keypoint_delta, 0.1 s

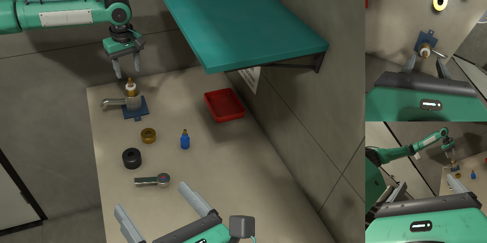R -50 442 254, -58 7 81, 78 33 54, 110. L -185 602 820, 0 100 0, -85 0 -52, 56. Base. Camera 773, -1 72 70, 100 1 0

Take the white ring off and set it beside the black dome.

R500500500501500500500500500 L498508505499499501500499500 B500500500
